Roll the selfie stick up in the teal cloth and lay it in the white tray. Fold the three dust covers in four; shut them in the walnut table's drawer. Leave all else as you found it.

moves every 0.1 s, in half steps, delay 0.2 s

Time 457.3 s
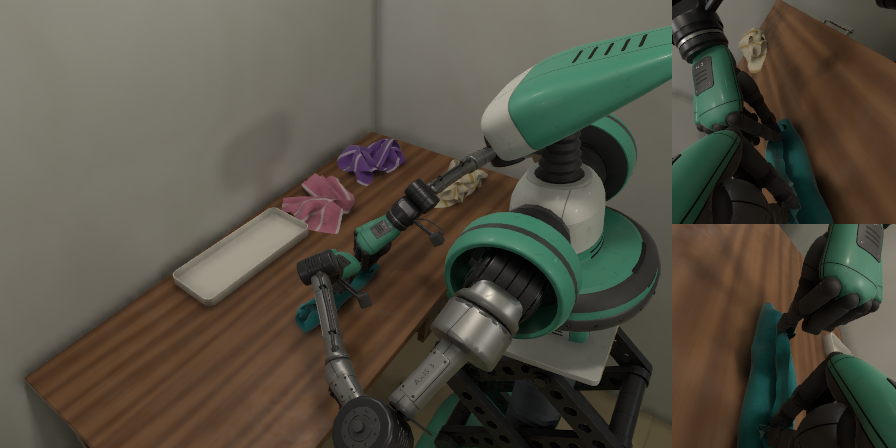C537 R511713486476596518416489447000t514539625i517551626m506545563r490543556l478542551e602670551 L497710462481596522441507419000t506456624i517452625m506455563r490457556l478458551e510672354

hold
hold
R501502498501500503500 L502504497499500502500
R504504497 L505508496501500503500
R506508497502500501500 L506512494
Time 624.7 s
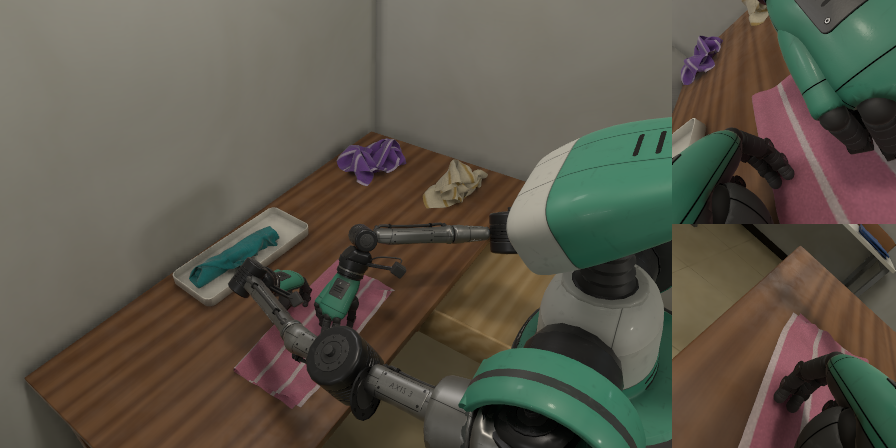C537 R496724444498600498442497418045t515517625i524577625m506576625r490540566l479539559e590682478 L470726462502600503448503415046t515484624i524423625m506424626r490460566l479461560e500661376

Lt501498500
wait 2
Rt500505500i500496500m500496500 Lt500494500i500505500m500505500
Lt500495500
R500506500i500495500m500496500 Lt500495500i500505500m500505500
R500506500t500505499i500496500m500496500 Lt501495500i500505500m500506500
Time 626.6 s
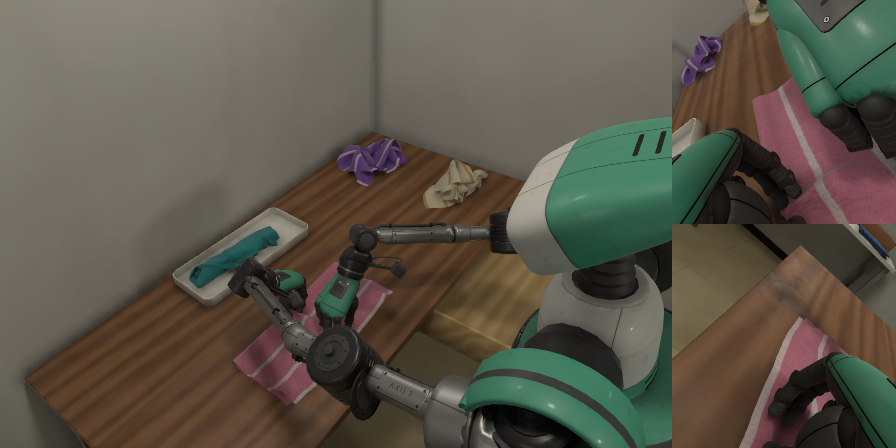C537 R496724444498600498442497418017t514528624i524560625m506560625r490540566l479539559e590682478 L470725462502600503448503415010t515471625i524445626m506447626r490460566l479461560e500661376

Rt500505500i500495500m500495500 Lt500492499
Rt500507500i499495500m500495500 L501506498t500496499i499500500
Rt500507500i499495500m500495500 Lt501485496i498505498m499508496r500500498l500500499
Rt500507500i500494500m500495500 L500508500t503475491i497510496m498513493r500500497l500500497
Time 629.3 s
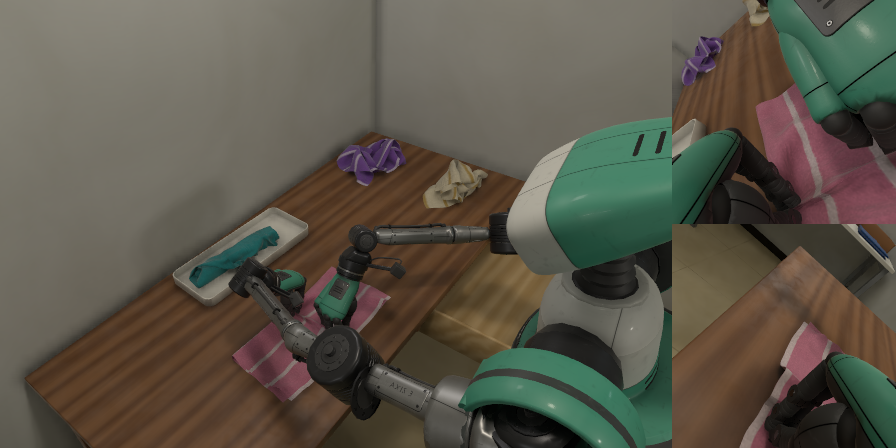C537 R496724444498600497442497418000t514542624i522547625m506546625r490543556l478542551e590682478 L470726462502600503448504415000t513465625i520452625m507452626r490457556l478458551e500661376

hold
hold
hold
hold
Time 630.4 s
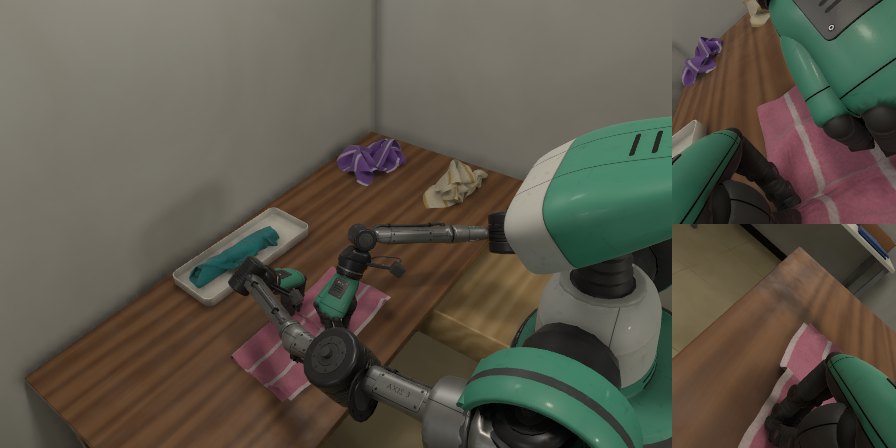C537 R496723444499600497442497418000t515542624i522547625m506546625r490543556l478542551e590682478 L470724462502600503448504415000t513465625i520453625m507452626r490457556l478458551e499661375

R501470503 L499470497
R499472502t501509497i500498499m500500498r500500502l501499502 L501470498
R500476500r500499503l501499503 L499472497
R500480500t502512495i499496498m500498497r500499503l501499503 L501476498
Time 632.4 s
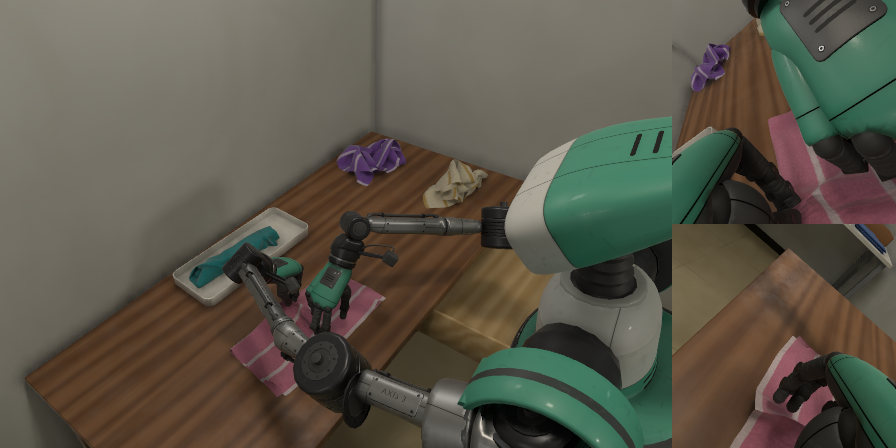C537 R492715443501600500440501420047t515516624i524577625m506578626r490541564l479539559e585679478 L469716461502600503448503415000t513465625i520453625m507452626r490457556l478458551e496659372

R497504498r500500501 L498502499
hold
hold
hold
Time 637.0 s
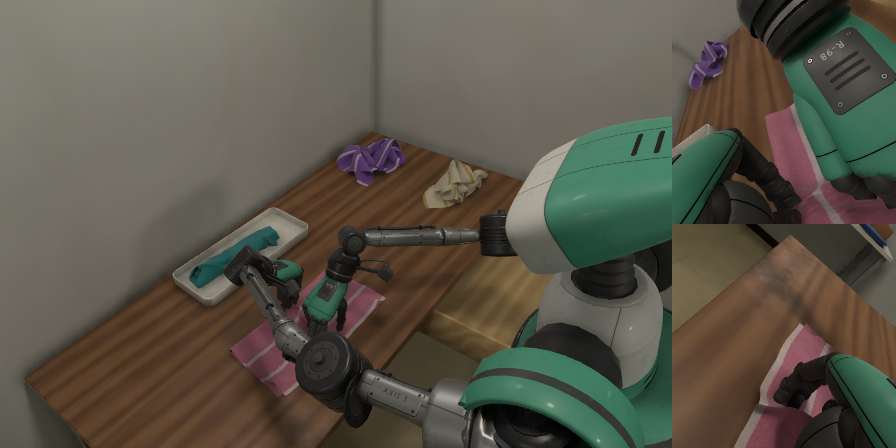C537 R490724443500600499439499421047t515516624i524577626m506579625r490541566l479539560e584682475 L469717461502600502448503415000t513465625i520453625m507452626r490457556l478458551e497659372

Rm500499500
hold
hold
Rt500505500i500495500m500495500
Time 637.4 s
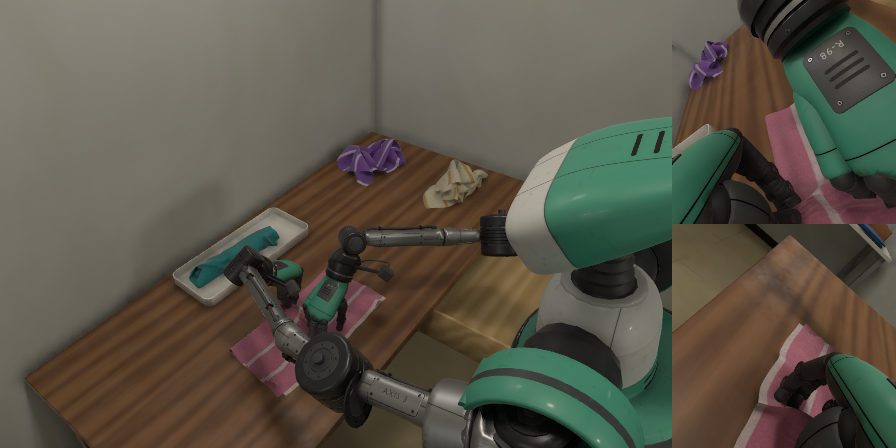C537 R490724443500600499439499421048t515516624i524578626m506578625r490541566l479539560e585682475 L469717461502600502448503415000t513465625i520453625m507452626r490457556l478458551e497659372

R500508500
Rt500505500i500495500m500495500
R502508501t500505500i500494500m500495500
Ri500494500m500495500
Rt500505500i500494500m500495500
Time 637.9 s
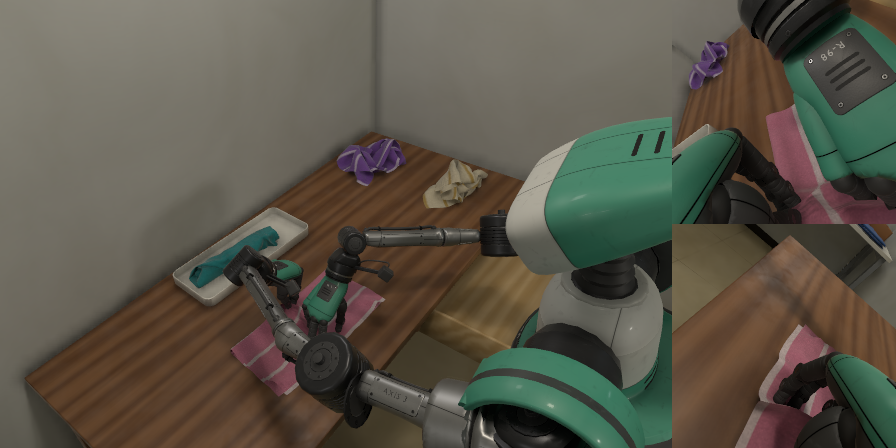C537 R490724443500600499439499421040t515519625i524574626m506574625r490541566l479539560e584682475 L469717461502600502448503415000t513465625i520453625m507452626r490457556l478458551e497659372

Rt500505500i500494500m500495500
Rt500506500i500494500m500495500
Rt500506500i500493500m500495500
Rt500506500i500493500m500494500
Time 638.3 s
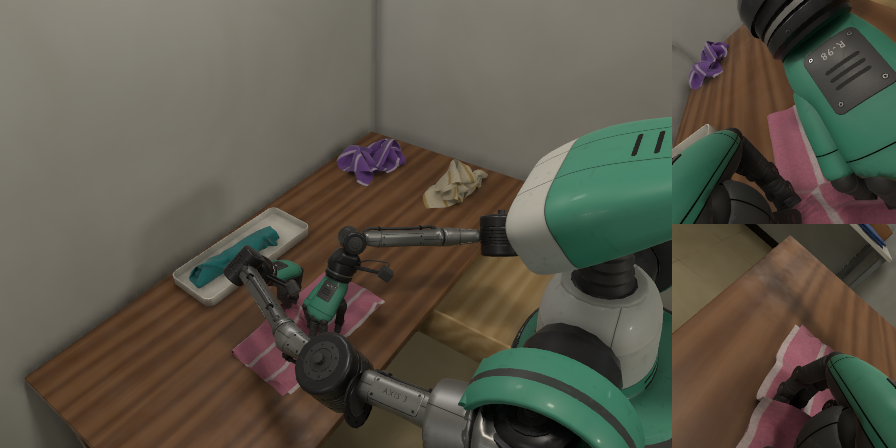C537 R490724443500600499439499421031t515523625i524569626m506568626r490541566l479539560e584682475 L469717461502600502448503415000t513465625i520453625m507452626r490457556l478458551e497659372

Rt500507499i500493499m500494499
Rt500507499i500493499m500494499
Rt500507500i500494500m500495500
Ri500495500m500496500
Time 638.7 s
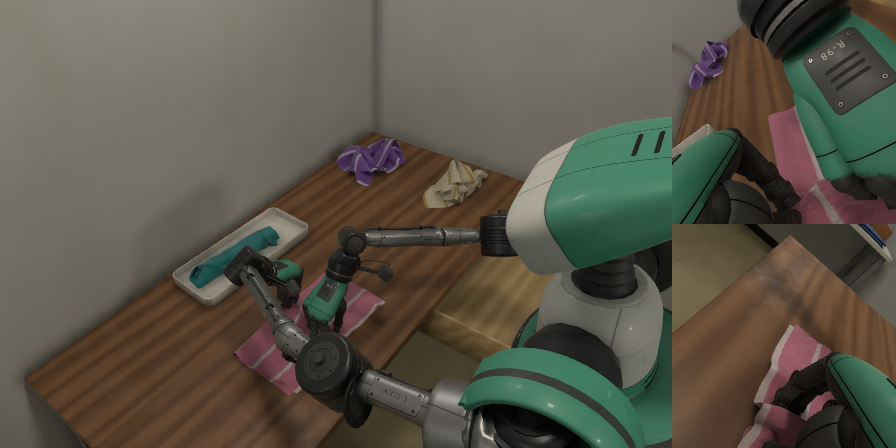C537 R490724443500600499439499421018t515528625i524561626m506561625r490541566l479539560e584682475 L469717461502600502448503415000t513465625i520453625m507452626r490457556l478458551e497659372

Rt500506500i500495500m500495500
R502508501t500503499i500494500m500494500
Ri500494500m500494500
Ri500493499m500494499
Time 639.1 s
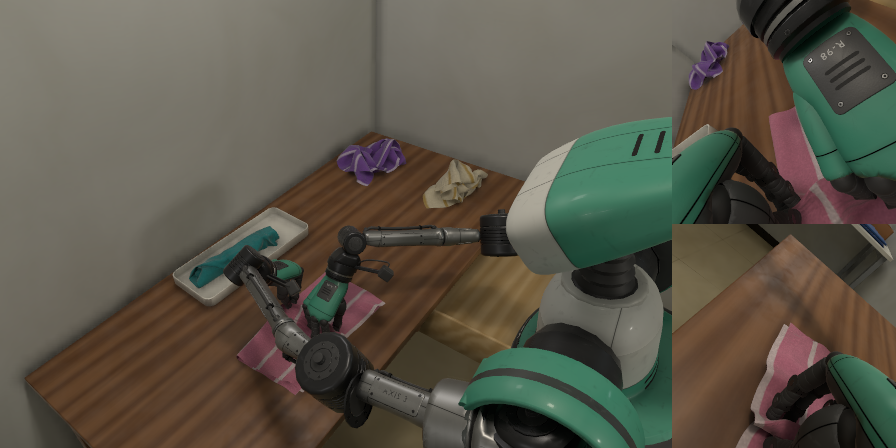C537 R490724443500600500439500421010t515531626i524555626m506556626r490541566l479539560e584682475 L469717461502600502448503415000t513465625i520453625m507452626r490457556l478458551e497659372

Ri499494498m500494499
Rt500504499i499498499m500498499
Rt501515496i498494498m499495497r500500499l500500499
Rt503525492i496489496m499491495r500500497l500500497
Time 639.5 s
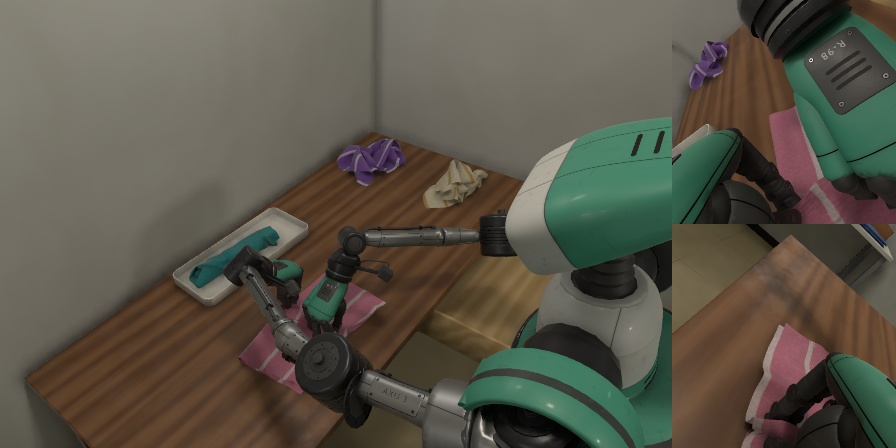C537 R490724443500600499439500421004t515531625i524549625m506550626r490541566l479539560e584682475 L469717461502600502448503415000t513465625i520453625m507452626r490457556l478458551e497659372

Rt504531487i495486493m499488492l501500497
Ri495486493m499487492r500500497
R502508501t504530487r500500497l501501498
R502508501i493488495l501500498
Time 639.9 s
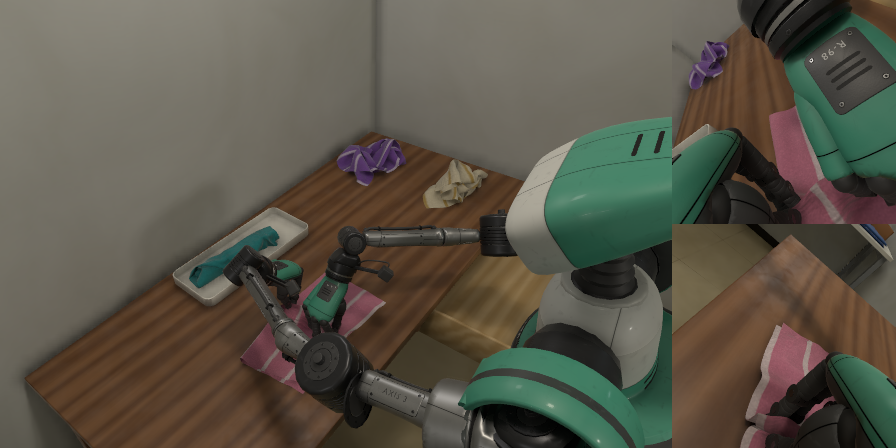C537 R490724443500600499439500421000t514534624i526547625m504550625r490541563l479539557e584682475 L469717461502600502448503415000t513465625i520453625m507452626r490457556l478458551e497659372

Rr500500497l500500498
Rm500486492r500500497l500500498
Ri493488494l500500498
Rt504531487r500501497l500501498
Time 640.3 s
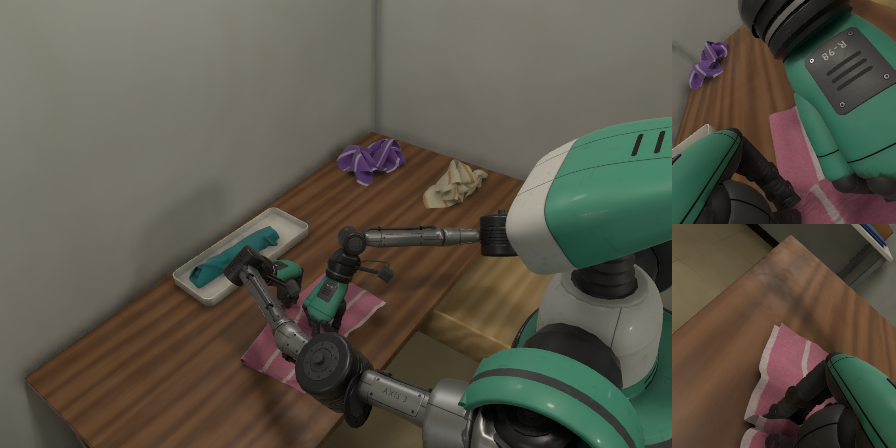C537 R490724443500600499439499421000t514534624i526547625m505550625r490541560l479540555e584682475 L469717461502600502448503415000t513465625i520453625m507452626r490457556l478458551e497659372

Rl500501498
R502508501
Rr499501499l500501499
R500508500
Rr499501499
Rr500501499
hold
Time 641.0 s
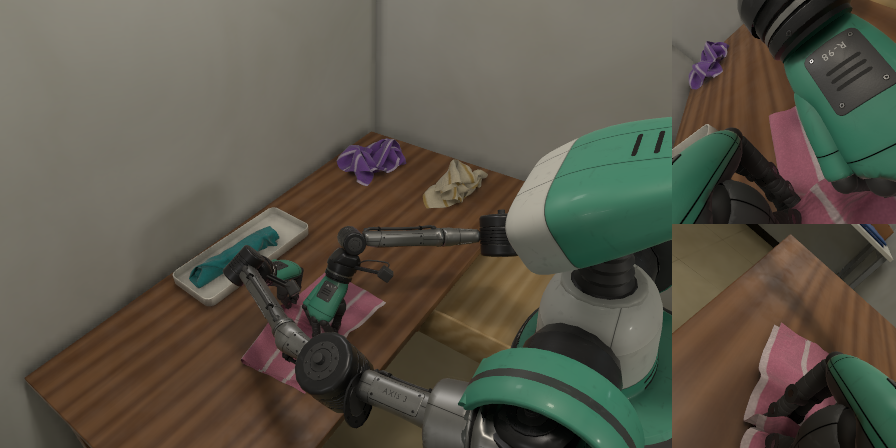C537 R490724443500600499439500421000t515534624i526547625m506550625r490542556l478541551e584682475 L469717461502600502448503415000t513465625i520453625m507452626r490457556l478458551e497659372

hold
hold
hold
R500508500
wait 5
R502502501 L500496500
R502496501 L500494500
R502486501500498500500 L497490501
R503476502 L498488499
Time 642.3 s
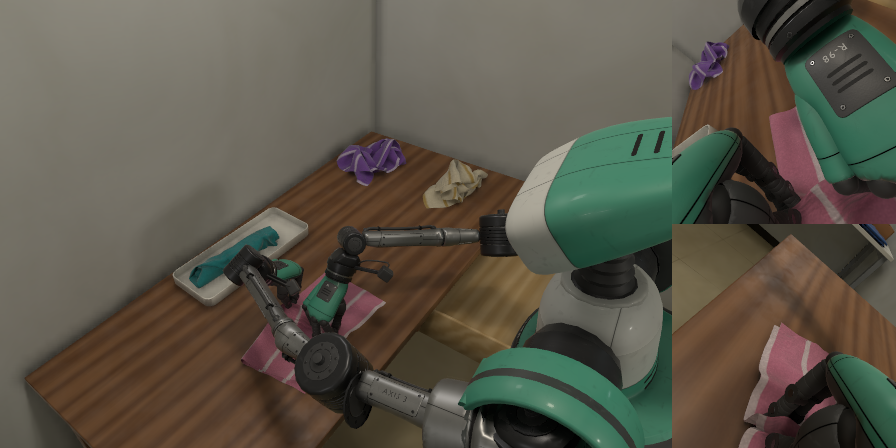C537 R490724443500600500439500421000t515534624i526547625m506550625r490543556l478541551e584682475 L469717461502600502448503415000t513465625i520453625m507452626r490457556l478458551e496659372

R504472500499498502500 L500486500
R504470500 L501484498
R503470499500498500500 L500482500
R503470502500498500500 L498484499
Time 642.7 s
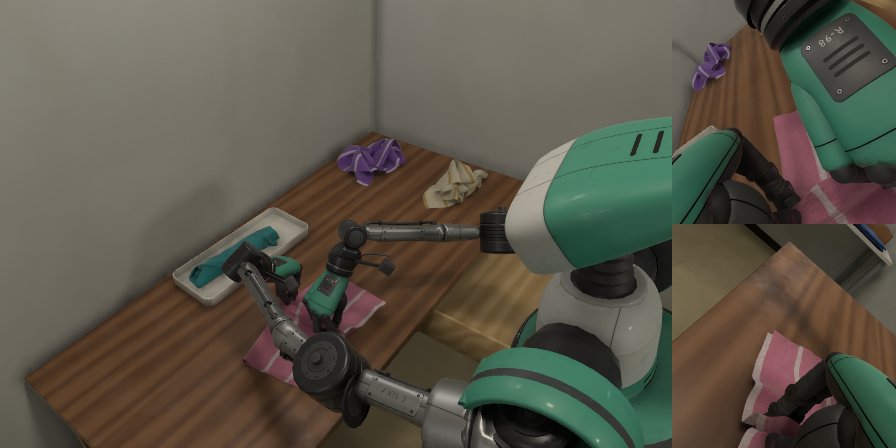C537 R491719443500600499440499420000t515534624i526547625m506551625r490543556l478541551e584680476 L468714461502600502448503415000t513465625i520453625m507452626r490457556l478458551e496658371

R503470502500498500500 L500486500
R503470502500498500500 L500488500
R503476502500498500500 L498490499
R502482501
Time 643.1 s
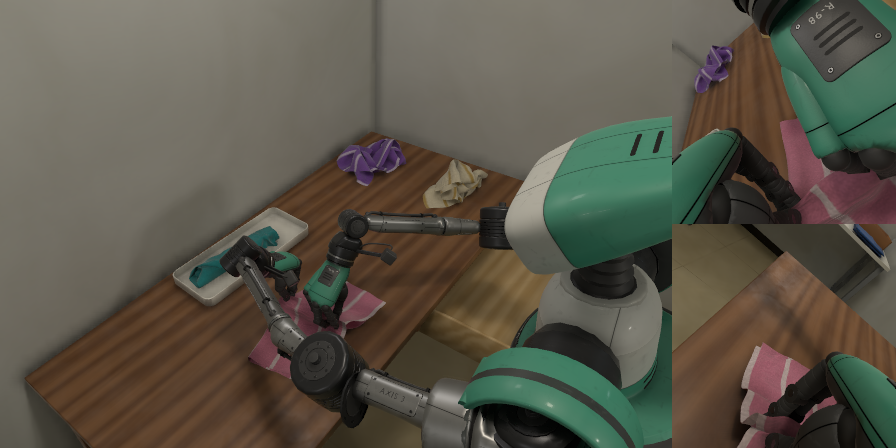C537 R491712443499600499441499419000t515534624i526547625m506551625r490543556l478541551e584679477 L468711461502600502448503415000t513465625i520453625m507452626r490457556l478458551e495657371

R501488498 L500496500
R501492498m499485492
R500496500500498500500
L501500498
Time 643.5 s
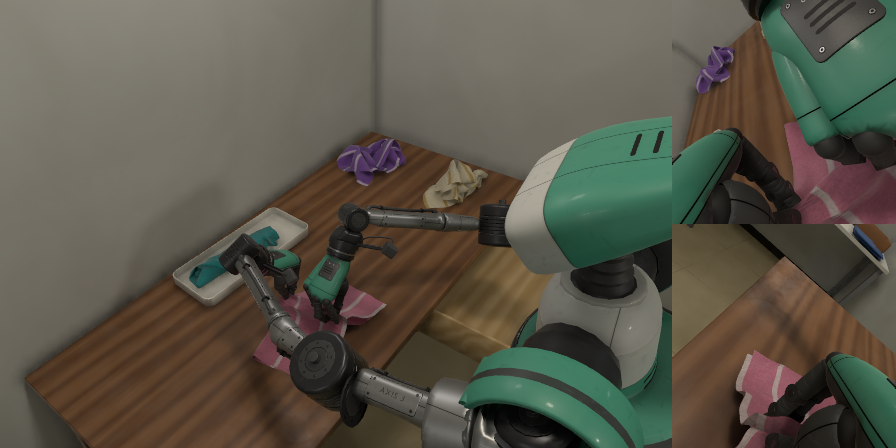C537 R492709443499600499442499419000t515534624i526547625m506551625r490543556l478541551e584677478 L468710461502600502448503415000t513465625i520453625m507452626r490457556l478458551e495657371

hold
Rt504531487
R503498499 L500498500
R503490499 L501490498
R504482500 L503482499
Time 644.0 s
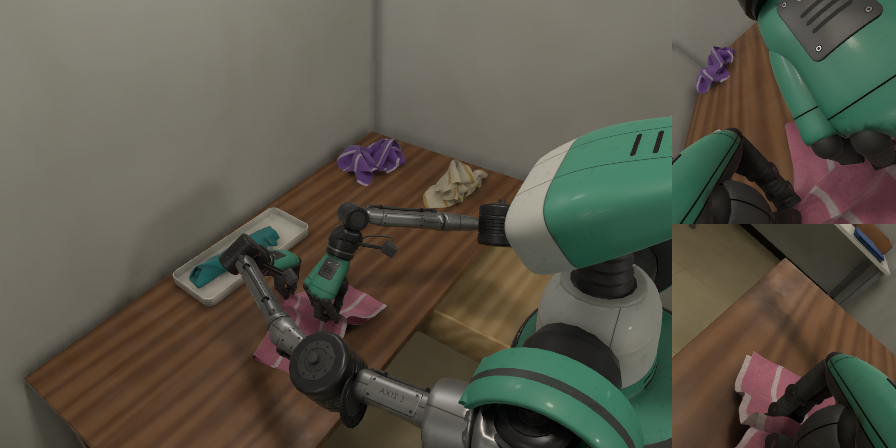C537 R492709443499600499442499418000t515534624i526547625m506550626r490543556l478541551e584677478 L468710461502600502448503415000t513465625i520453625m507452626r490457556l478458551e495657370

R505472498499500502500 L504472497
R506464497 L504464497e489484487
R509458496 L505458498
R509456496498500499500 L505458496
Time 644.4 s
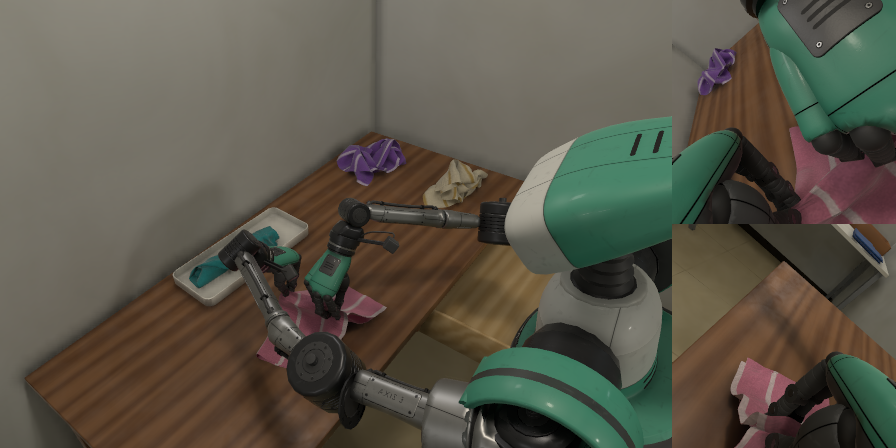C537 R492705443499600499442499418000t515534624i526547625m506550626r490543556l478541551e584676479 L468706461502600502448503415000t513465625i520453625m507452626r490457556l478458551e494656369

R509456496 L505456496
R509458496 L505456496
R509458496499500502500 L506456497
R511456497 L506458497503500499500
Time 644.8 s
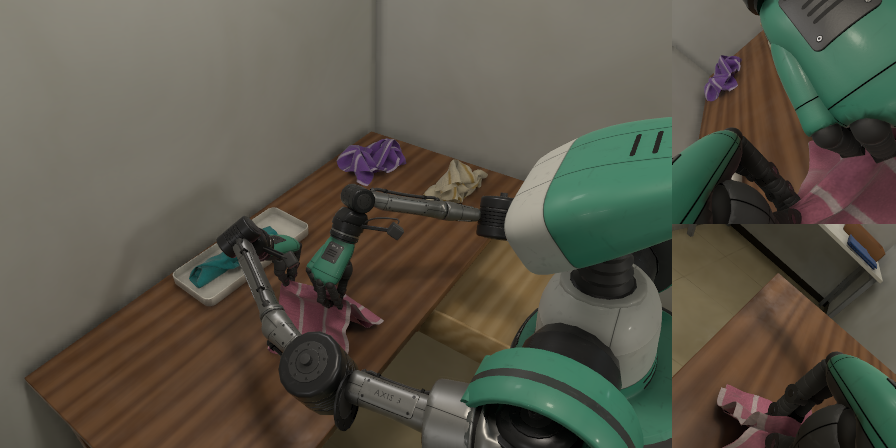C537 R494696442499600498442498418000t515534624i526547625m506550626r490543556l478541551e584674481 L469697460502600502448503415000t513465625i520453625m507452626r490457556l478458551e491652367

R511458497497500501500 L507458495
R512458495i493487494 L510458494
R512458495497500501500 L510458494501500498500
R512456495 L510458494
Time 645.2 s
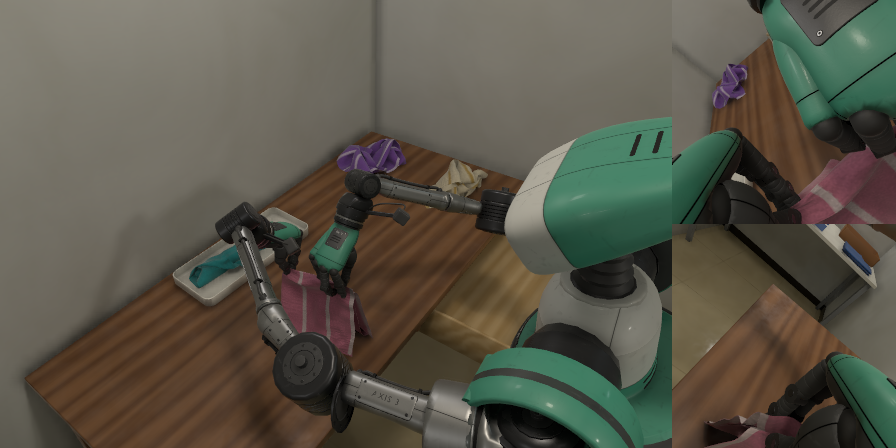C537 R496687442498600497442496418000t514534624i526547625m506550626r490543556l478541551e583671482 L471688459502600504448504415000t513465625i520453625m507452626r490457556l478458551e490650364

R512458495i496484493 L510458494503500499500e492480489
R512460495499500502500 L510458494503502499500
R509464496 L507464495
R508472498 L506474497501500498500
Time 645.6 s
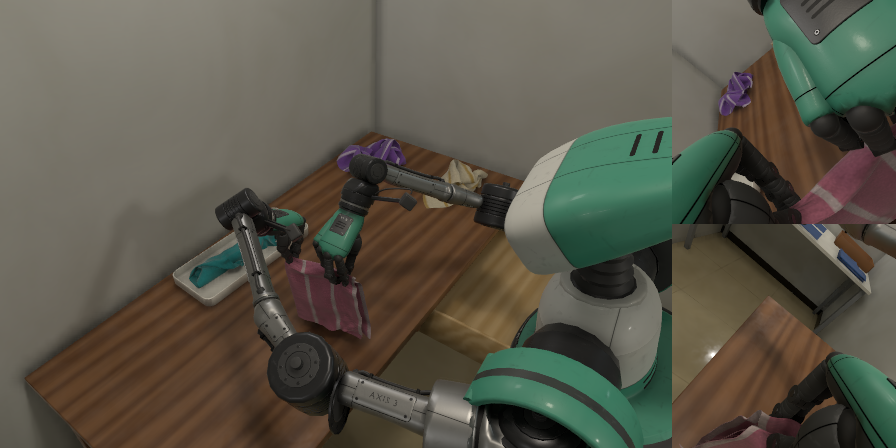C537 R499678441497600496442495418000t513534624i522548625m506550626r490543556l478541551e583668483 L473679458502600505448505415000t513465625i520453625m507452626r490457556l478458551e488646362

R505482498498500499500 L504482497
R504490497 L501490498
hold
hold
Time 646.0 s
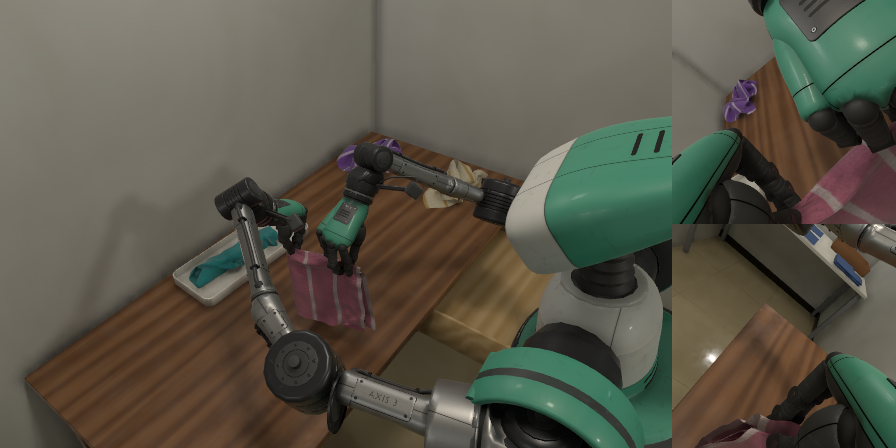C537 R500672440496600495442494419000t513534625i523548625m506550626r490543556l478541551e583666484 L474673458503600506448507415000t513465625i520453625m507452626r490457556l478458551e488644361

hold
hold
hold
hold
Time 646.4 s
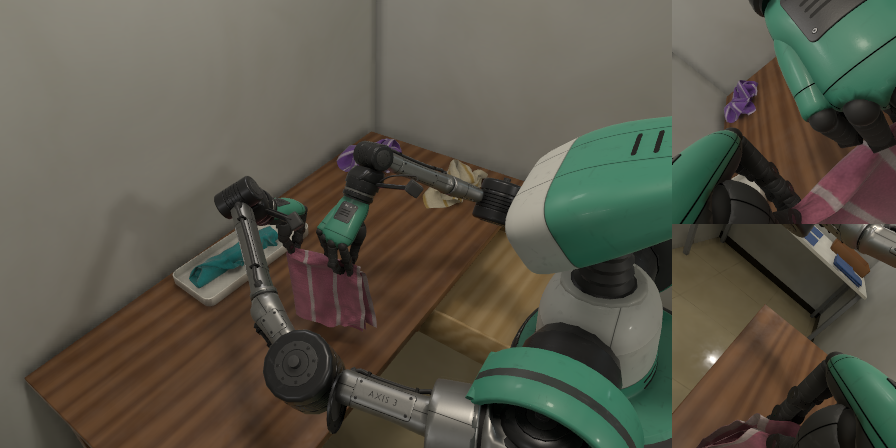C537 R501671440497600495442494419000t513534625i523548625m506550626r490543556l478541551e582666484 L474672458503600506448507415000t513465625i520453625m507452626r490457556l478458551e488644361

hold
hold
hold
hold
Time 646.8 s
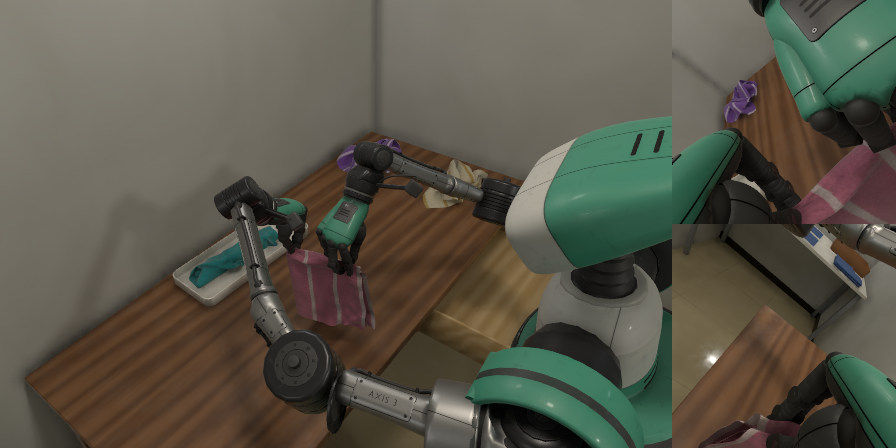C537 R501671440497600495442494419000t513534625i523548625m506550626r490543556l478541551e582666484 L474672458503600506448507415000t513465625i520453625m507452626r490457556l478458551e488644361

hold
hold
hold
hold
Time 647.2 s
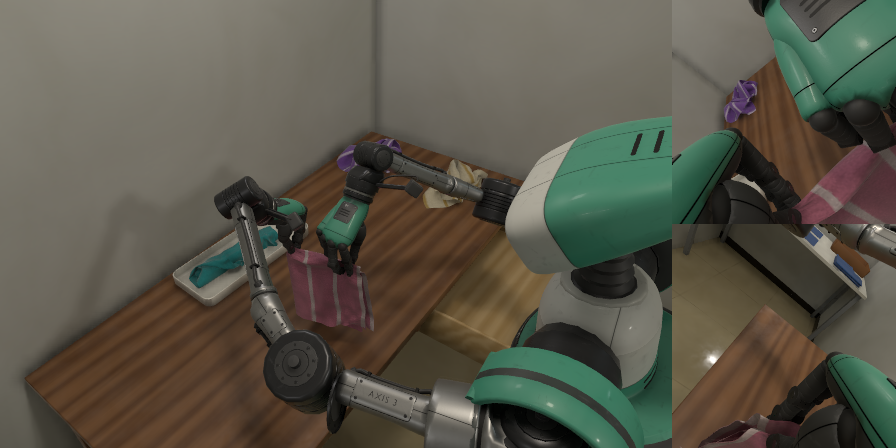C537 R501671440497600495442494419000t513534625i523548625m506550626r490543556l478541551e582666484 L474672458503600506448507415000t513465625i520453625m507452626r490457556l478458551e488644361

hold
hold
hold
hold
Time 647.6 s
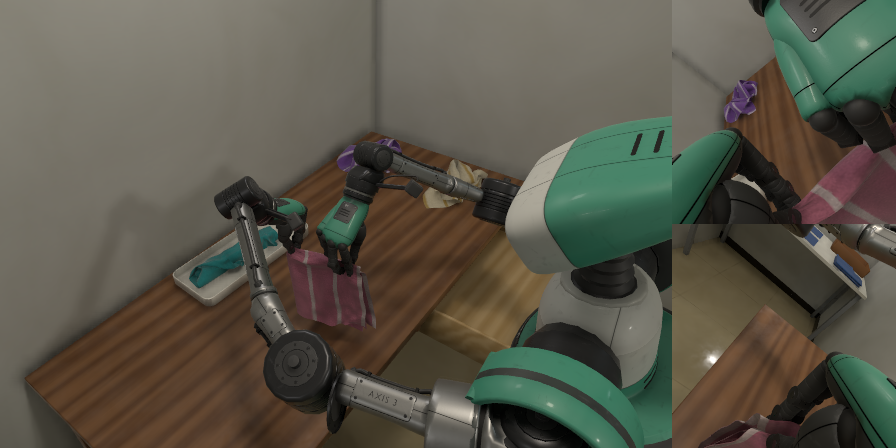C537 R501671440497600495442494419000t513534625i523548625m506550626r490543556l478541551e582666484 L474672458503600506448507415000t513465625i520453625m507452626r490457556l478458551e488644361

hold
hold
hold
hold
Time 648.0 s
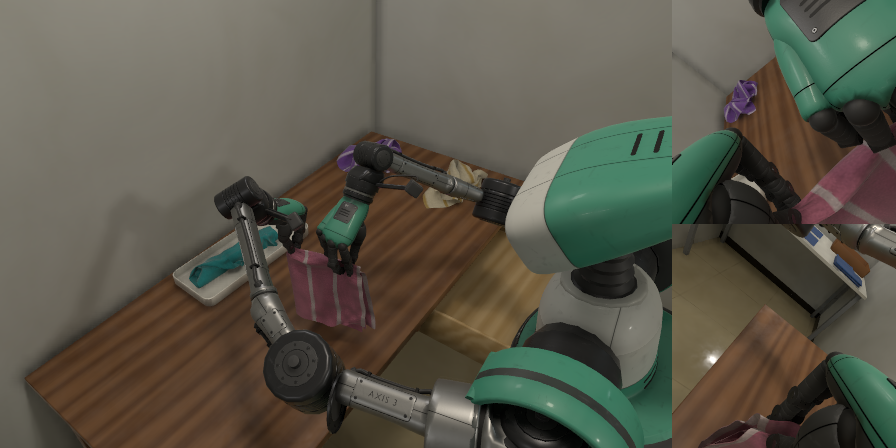C537 R501671440497600495442494419000t513534625i523548625m506550626r490543556l478541551e582666484 L474672458503600506448507415000t513465625i520453625m507452626r490457556l478458551e488644361

hold
hold
B498500500
B489500500
B474500499
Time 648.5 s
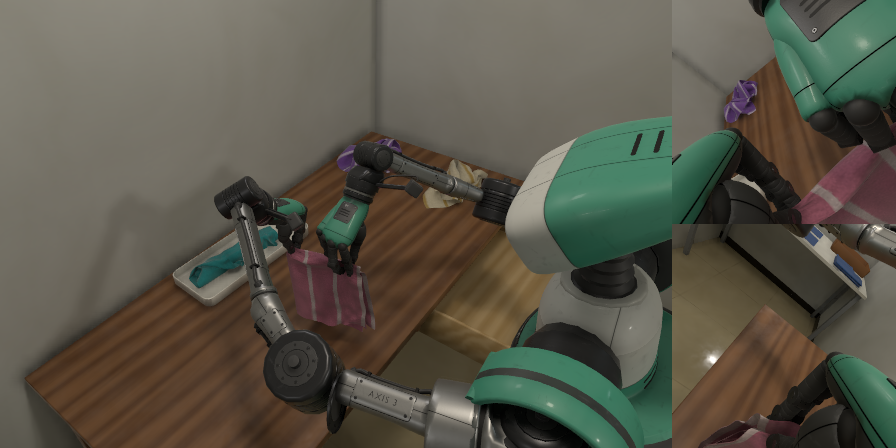C537 R501671440497600495442494419000t513534625i523548625m506550626r490543556l478541551e582666484 L474672458503600506448507415000t513465625i520453625m507452626r490457556l478458551e488644361

R507494495 B460500499
B451500500
R511492492501500503500 B449500500
B455500499
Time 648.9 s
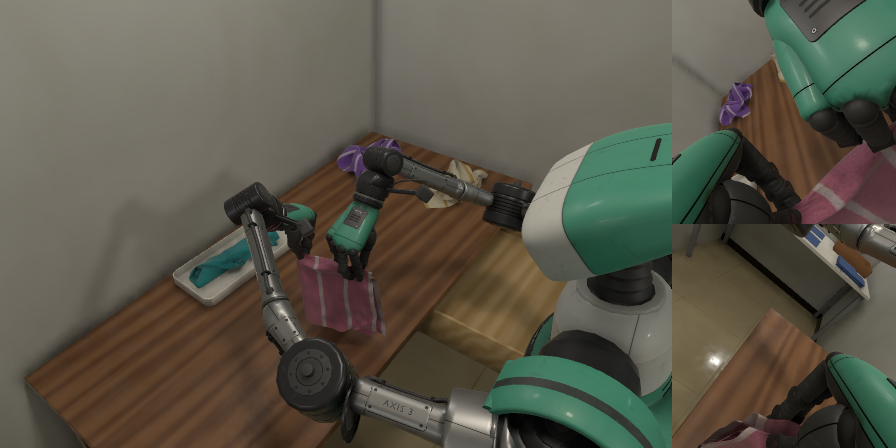C537 R508672436497600494442494419000t513534625i523548625m506550626r490543556l478541551e591666478 L482673453504600505448507415000t513465625i520453625m507452626r490457556l478458551e496644356

B468500499
B485500500
B498495496
B502485487
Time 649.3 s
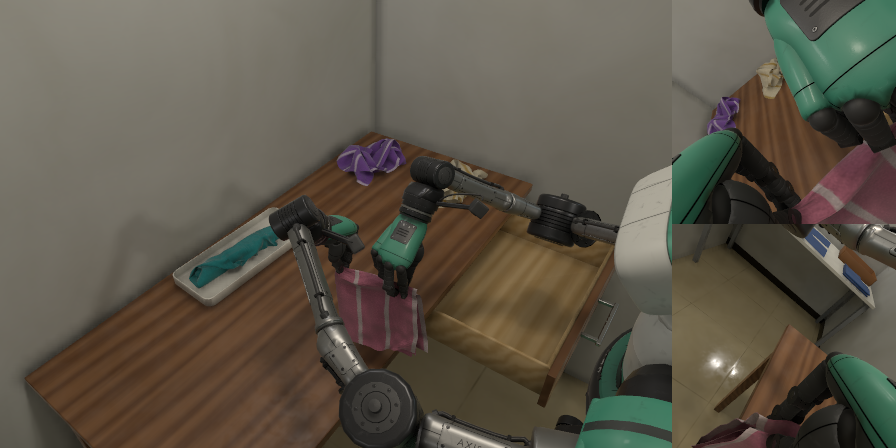C537 R526670423496600495442493419000t513534625i523548625m506550626r490543556l478541551e607666468 L500671441503600506448507415000t513465625i520453625m507452626r490457556l478458551e512644345

R498502508 B501472477
B499461467
B497452460
B496447455
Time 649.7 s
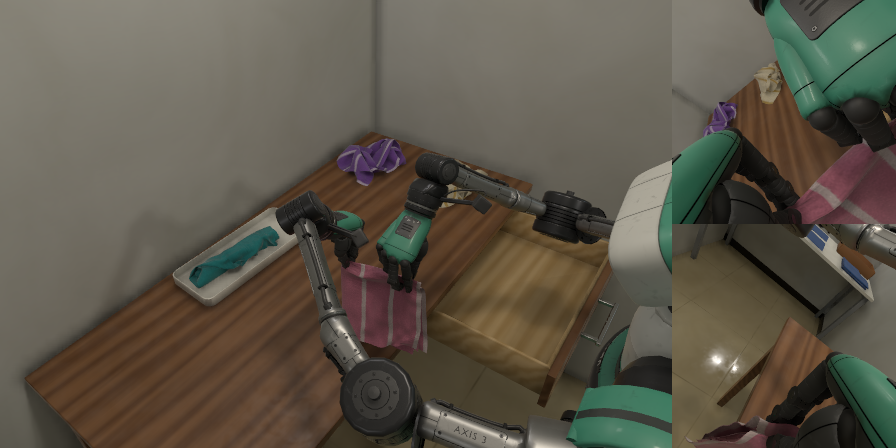C537 R530672432497600495439494421000t513534625i523548625m506550626r490543556l478541551e615666473 L504673450505600506445508417000t513465625i520453625m507452626r490457556l478458551e515644354

B497445453
B498447454
B498451458
B499457463
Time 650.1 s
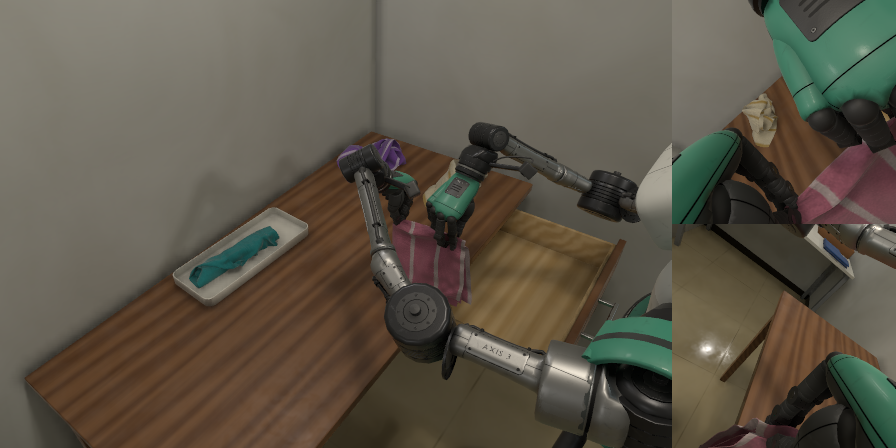C537 R557671462495600495429493430000t513534625i523548625m506550626r490543556l478541551e645666490 L534672483504600505434507425000t513465625i520453625m507452626r490457556l478458551e530644386

B499466471
B499478481
B500491491
hold
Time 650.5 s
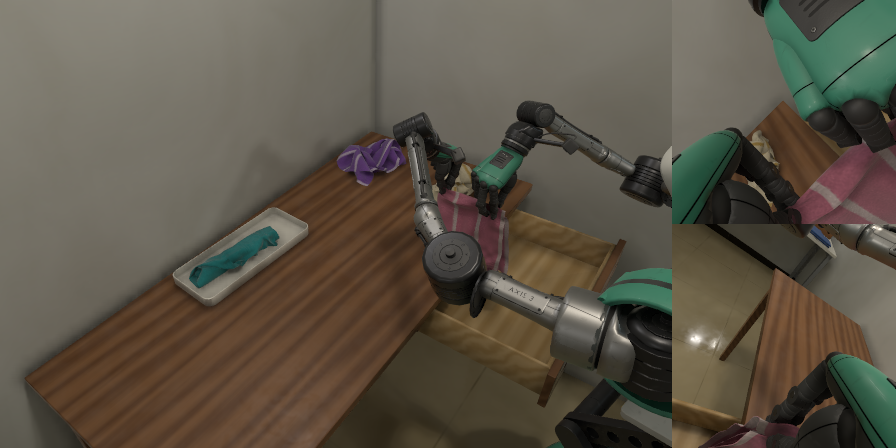C537 R581671484494600495422493438000t513534625i523548625m506550626r490543556l478541551e671666502 L561672508505600504426506433000t513465625i520453625m507452626r490457556l478458551e546644411

hold
hold
hold
hold
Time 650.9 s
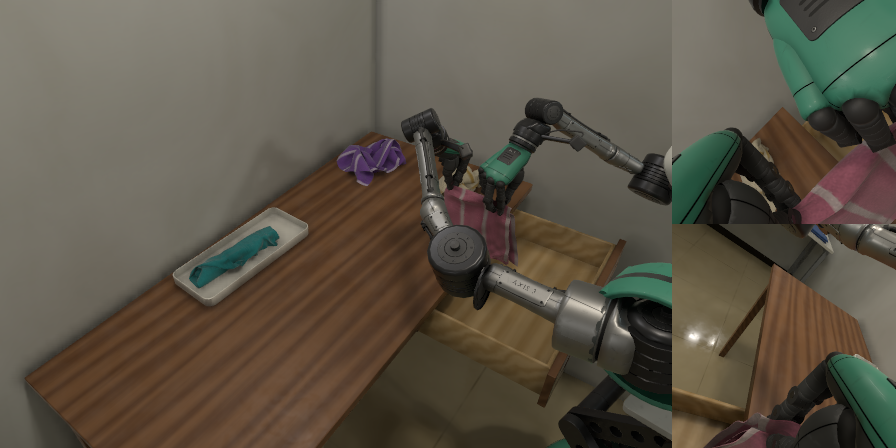C537 R583671485495600496421493439000t513534625i523548625m506550626r490543556l478541551e675666503 L563672510505600504425507434000t513465625i520453625m507452626r490457556l478458551e548644414

hold
hold
hold
hold
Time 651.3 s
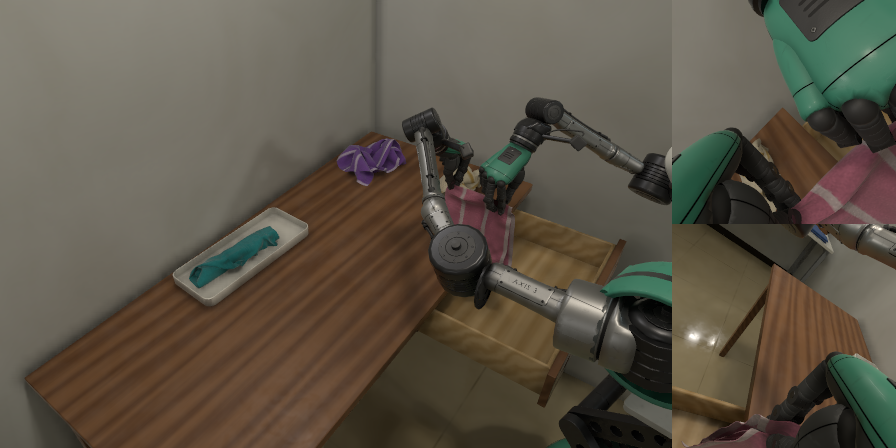C537 R584671486495600496421493439000t513534625i523548625m506550626r490543556l478541551e675666503 L564672510505600504425507434000t513465625i520453625m507452626r490457556l478458551e548644414

hold
hold
hold
hold
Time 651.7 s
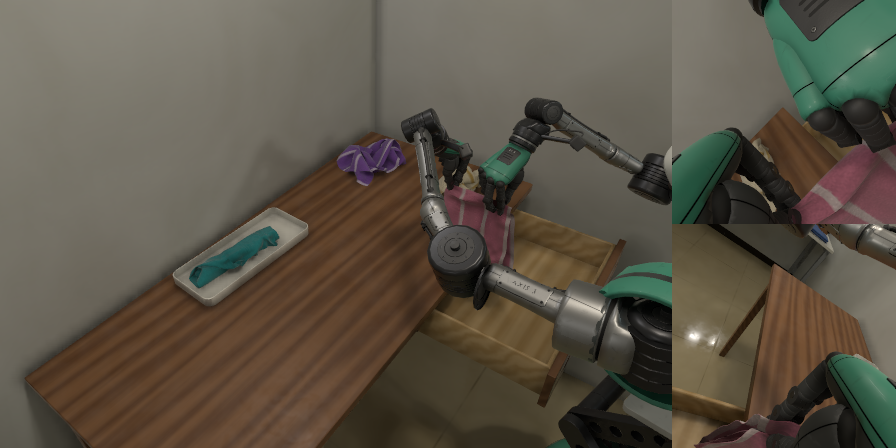C537 R583671486495600496421493439000t513534625i523548625m506550626r490543556l478541551e675666503 L564672510505600504425507434000t513465625i520453625m507452626r490457556l478458551e548644414

hold
hold
hold
hold
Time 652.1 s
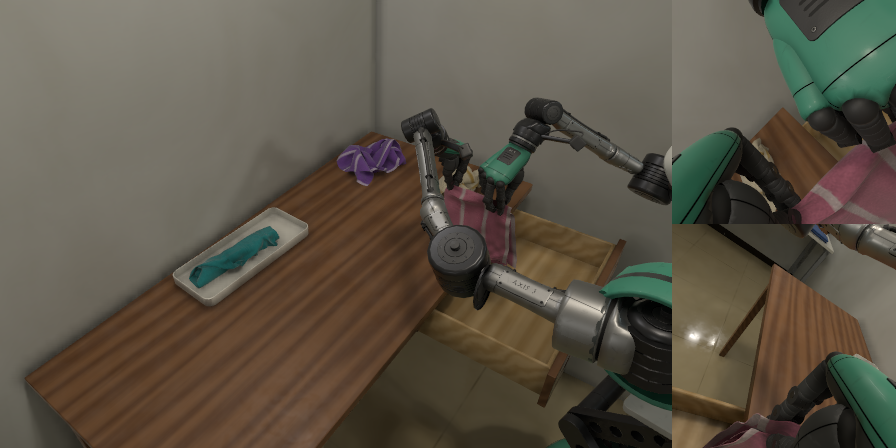C537 R583671486495600496421493439000t513534625i523548625m506550626r490543556l478541551e675666503 L564672510505600504425507434000t513465625i520453625m507452626r490457556l478458551e548644414

hold
hold
hold
hold
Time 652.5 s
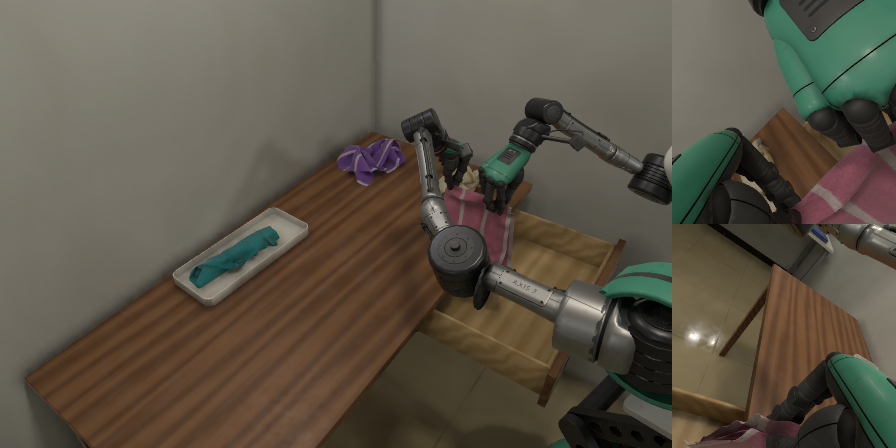C537 R583671486495600496421493439000t513534625i523548625m506550626r490543556l478541551e675666503 L564672510505600504425507434000t513465625i520453625m507452626r490457556l478458551e548644414

hold
hold
hold
hold
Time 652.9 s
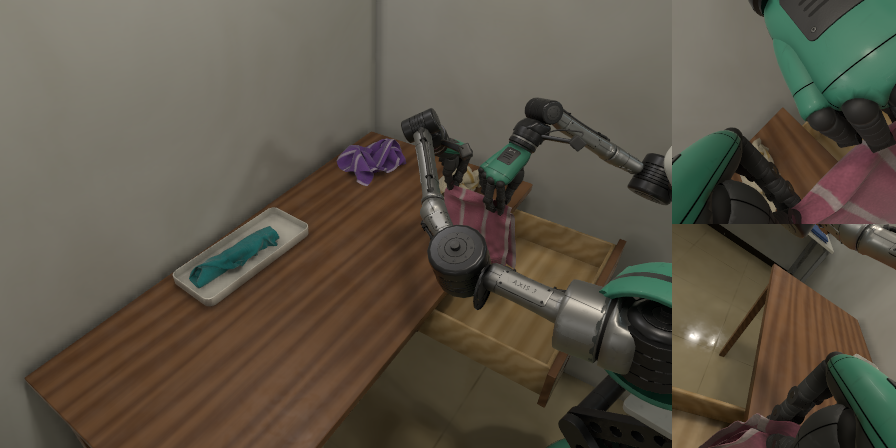C537 R583671486495600496421493439000t513534625i523548625m506550626r490543556l478541551e675666503 L564672510505600504425507434000t513465625i520453625m507452626r490457556l478458551e548644414

hold
hold
hold
hold
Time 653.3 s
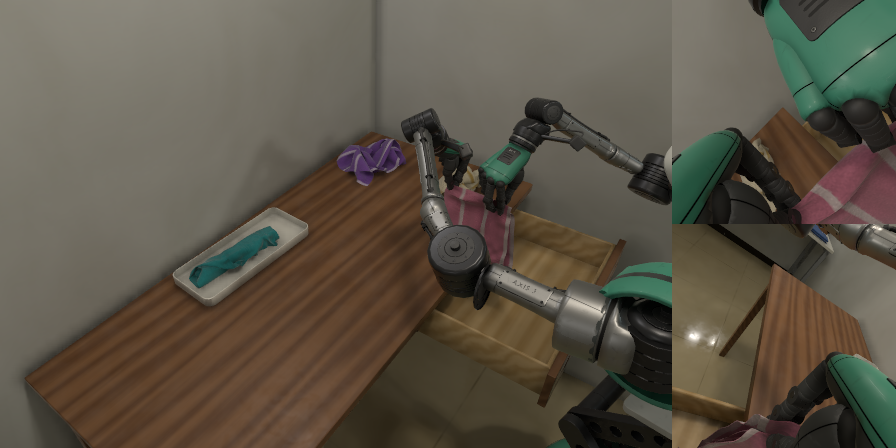C537 R583671486495600496421493439000t513534625i523548625m506550626r490543556l478541551e675666503 L564672510505600504425507434000t513465625i520453625m507452626r490457556l478458551e548644414

hold
hold
hold
hold
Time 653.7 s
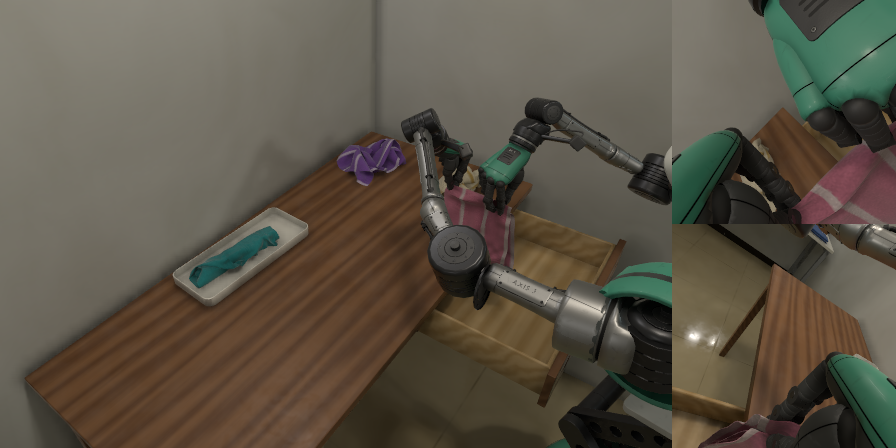C537 R583671486495600496421493439000t513534625i523548625m506550626r490543556l478541551e675666503 L564672510505600504425507434000t513465625i520453625m507452626r490457556l478458551e548644414

hold
hold
hold
hold
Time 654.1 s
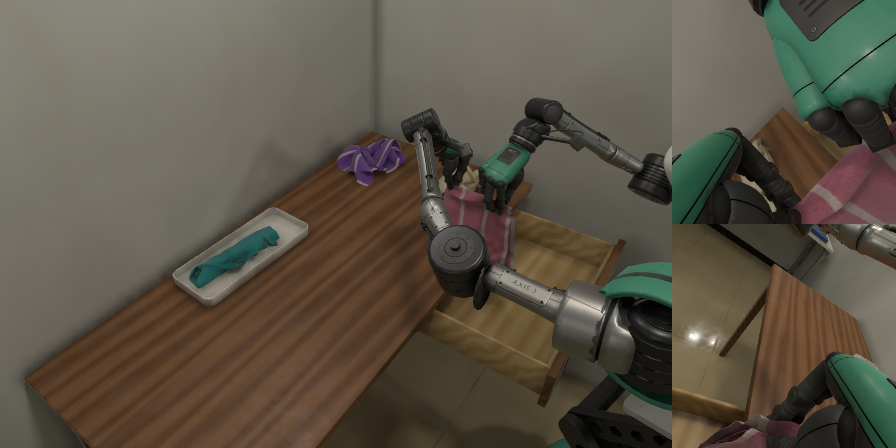C537 R583671486495600496421493439000t513534625i523548625m506550626r490543556l478541551e675666503 L564672510505600504425507434000t513465625i520453625m507452626r490457556l478458551e548644414

hold
hold
hold
hold
